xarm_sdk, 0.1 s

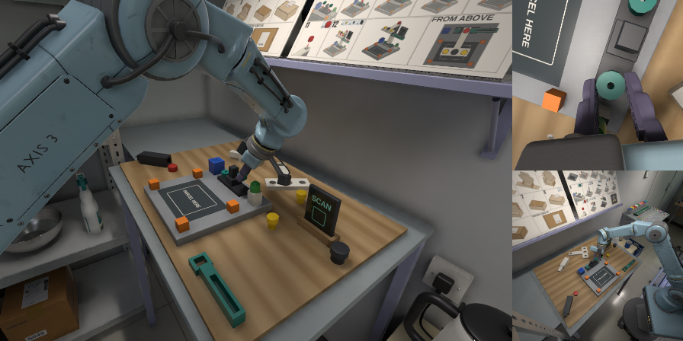R 590 -200 92, 9 48 -87, 98 -18 0, 25. Camera 43 -358 392, 87 19 -44, 24 -97 5
arm.set_servo_cartesian([590.4, -200.3, 92.4, 179.7, -29.4, 79.5])
arm.set_gripper_position(294)

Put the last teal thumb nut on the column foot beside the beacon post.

arm.set_servo_cartesian([591.8, -199.4, 92.6, 179.9, -30.2, 79.3])
arm.set_gripper_position(0)
